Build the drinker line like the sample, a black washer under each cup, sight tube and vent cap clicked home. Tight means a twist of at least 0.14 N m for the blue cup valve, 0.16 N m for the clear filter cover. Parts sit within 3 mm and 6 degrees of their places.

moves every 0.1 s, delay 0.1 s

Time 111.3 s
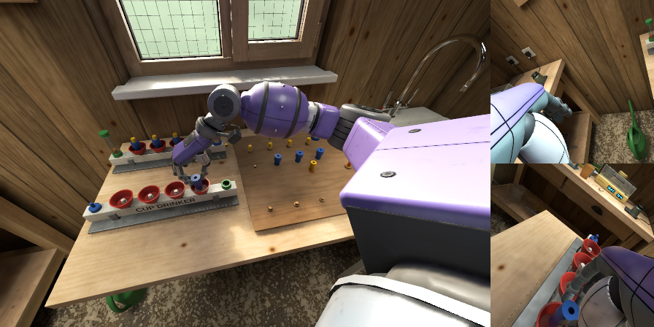C544 R465589329500600500405500470018t515529624i524561625m506561625r490543556e560551331 L381532223500600500569500428096t515512623i521394624m504394625r487393622e408524143 E456544

hold
R500500502
hold
R500501501
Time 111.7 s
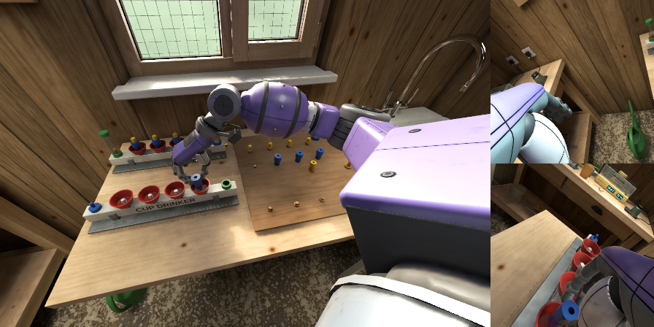C544 R465589330500600500405500470018t515529624i524561625m506561625r490543556e560551331 L381532223500600500569500428096t515512623i521394624m504394625r487393622e408524143 E456544

R500502500
hold
R500503500
R500502502
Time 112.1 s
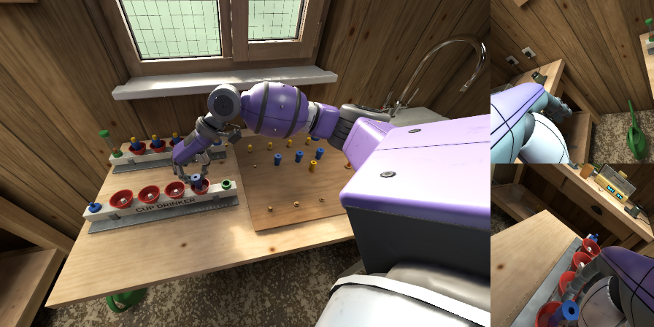C544 R465589330500600500405500470017t515529624i524561625m506561625r490543556e560551331 L381532223500600500569500428096t515512623i521394624m504394625r487393622e408524143 E456544

R501501502
R501501501
hold
hold
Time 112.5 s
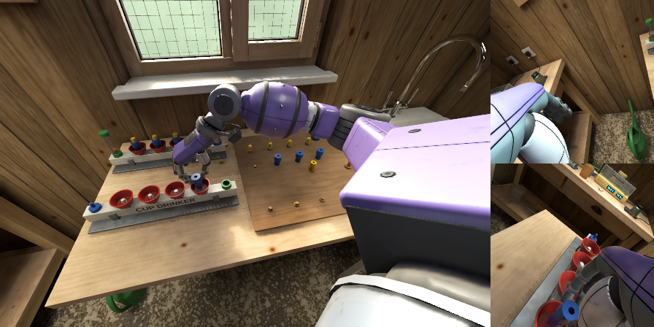C544 R465589330500600500405500470017t515529624i524561625m506561625r490543556e560551331 L381532223500600500569500428096t515512623i521394624m504394625r487393622e408524143 E456544

R500502500
hold
R502501502
R501500501
R500501500
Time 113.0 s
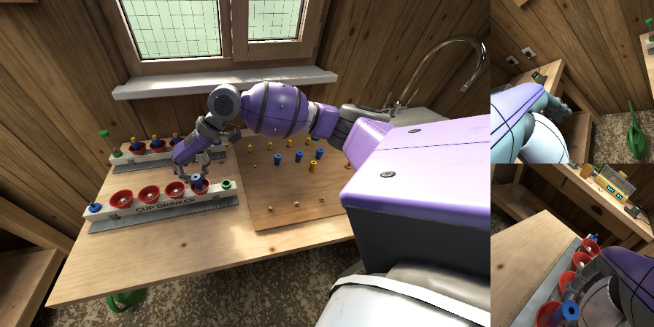C544 R466589330500600500405500470017t515529624i524561625m506561625r490543556e560551331 L381532223500600500569500428096t515512623i521394624m504394625r487393622e408524143 E456544

R500502499
hold
R500503500
hold
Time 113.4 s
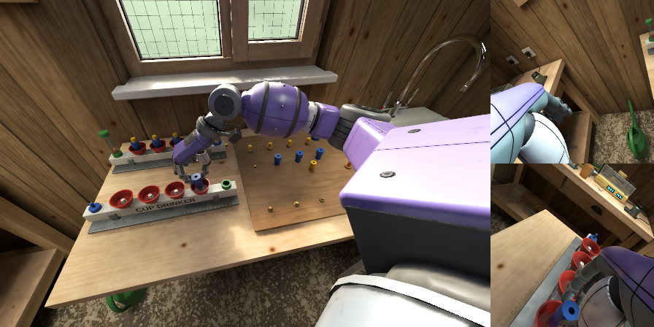C544 R466589330500600500405500470017t515529624i524561625m506561625r490543556e560551331 L381532223500600500569500428096t515512623i521394624m504394625r487393622e408524143 E456544

R502501501
R502501500
hold
hold
